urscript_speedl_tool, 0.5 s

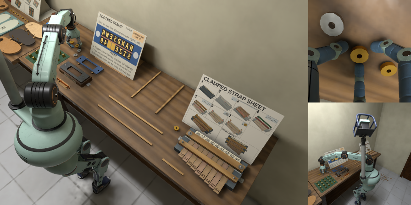R -565 1119 1402, 0 100 0, -77 0 64, 42, tips 0 -29 146, 25 14 146, -25 14 146. Base. Camera 1954, 0 79 61, 100 0 0

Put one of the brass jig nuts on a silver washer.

speedl(in_tool([0.000, 0.000, 0.000, 0.00, 0.00, 0.00]), a=5)
rq_move(207)
set_thumb([0.000, 0.015, -0.001])
set_index([-0.013, -0.007, 0.000])
set_middle([0.013, -0.006, 0.000])
set_base([0.000, 0.000, 0.000])
